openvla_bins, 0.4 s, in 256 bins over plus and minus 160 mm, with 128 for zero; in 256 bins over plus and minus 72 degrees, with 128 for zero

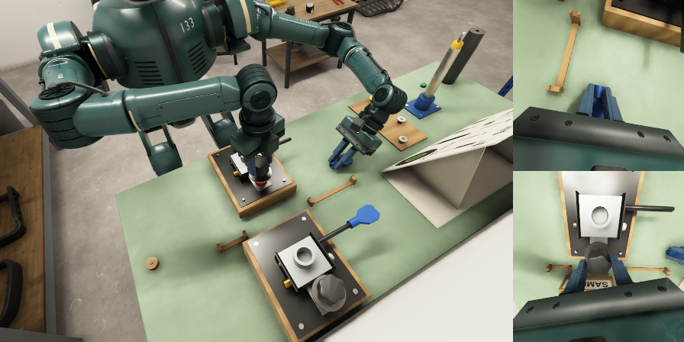R 8 -16 605, 4 59 80, 73 -57 38, 41. L 226 -26 738, -47 72 51, -46 -69 55, 17. Base. Camera 606, -5 -60 -80

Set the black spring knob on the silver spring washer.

128 132 133 128 128 128 73 128 128 128 128 128 128 20 128 128 128
